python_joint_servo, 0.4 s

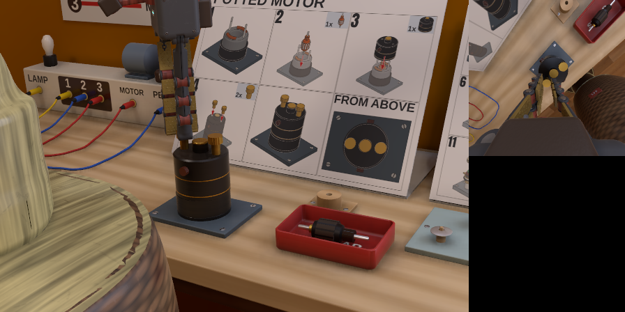R joints -9 -2 37 113 0 32 54, 435 66 133, -1 0 -100, -70 -71 1, 17. Torso joints 265. Camera -253 -459 411, 78 51 -36, 53 -85 -5
arm.servo_j([-0.163, -0.042, 0.647, 1.974, -0.005, 0.565, 0.950])
arm.gripper.move(0.017)
torso.move(0.265)

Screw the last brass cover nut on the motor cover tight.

arm.servo_j([-0.156, -0.045, 0.648, 1.977, 0.010, 0.560, 1.068])
arm.gripper.move(0.009)
